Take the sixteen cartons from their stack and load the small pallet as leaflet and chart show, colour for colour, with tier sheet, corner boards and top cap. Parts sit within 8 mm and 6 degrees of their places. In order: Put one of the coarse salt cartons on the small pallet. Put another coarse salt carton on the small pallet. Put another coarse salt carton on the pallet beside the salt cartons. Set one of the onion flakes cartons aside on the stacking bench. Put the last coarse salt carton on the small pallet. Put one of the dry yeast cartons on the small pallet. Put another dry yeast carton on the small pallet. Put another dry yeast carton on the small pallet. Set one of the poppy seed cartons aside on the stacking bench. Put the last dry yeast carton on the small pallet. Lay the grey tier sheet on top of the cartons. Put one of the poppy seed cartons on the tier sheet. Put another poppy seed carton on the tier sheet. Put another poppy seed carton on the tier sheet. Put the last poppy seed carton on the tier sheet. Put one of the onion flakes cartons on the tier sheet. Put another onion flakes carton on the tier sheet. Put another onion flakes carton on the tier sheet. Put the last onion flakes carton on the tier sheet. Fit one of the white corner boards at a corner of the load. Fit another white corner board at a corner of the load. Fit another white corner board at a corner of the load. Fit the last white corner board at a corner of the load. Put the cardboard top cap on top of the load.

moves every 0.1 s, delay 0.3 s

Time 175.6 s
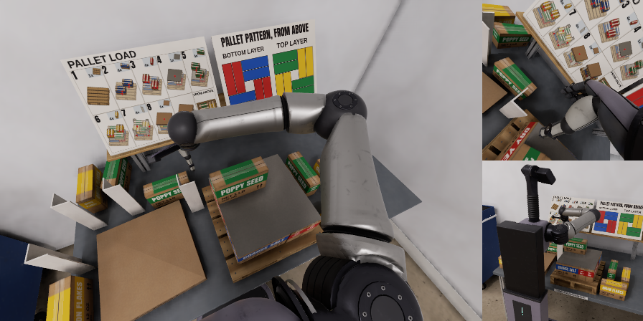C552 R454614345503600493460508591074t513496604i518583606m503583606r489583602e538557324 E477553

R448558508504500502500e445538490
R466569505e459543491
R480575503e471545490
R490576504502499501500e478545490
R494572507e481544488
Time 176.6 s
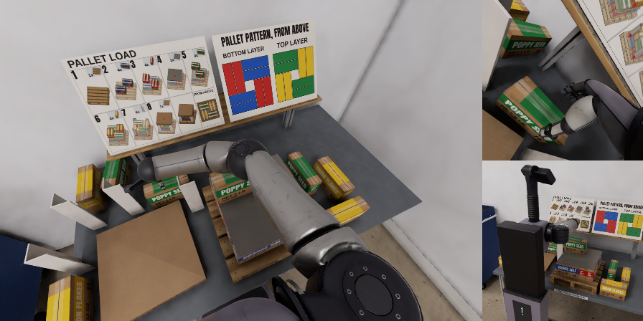C552 R425658352500600499459501591074t513496604i518583606m503583606r489583602e503584316 E477553

hold
hold
hold
hold
hold
R500500500
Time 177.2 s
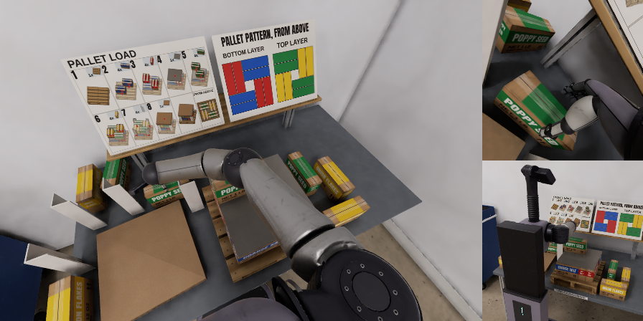C552 R425662353500600500459500591074t513496604i518583606m503583606r489583602e502586315 E477553

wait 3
R500509500
R500518500
R500525500
R500525500
R500518500
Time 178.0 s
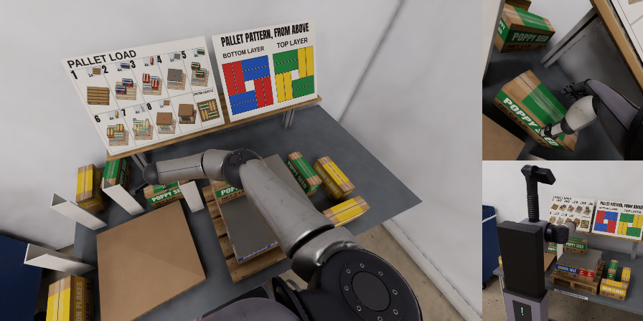C552 R425664353500600500459500591074t513496604i518583606m503583606r489583602e501588314 E477553

hold
hold
hold
R500499499
hold
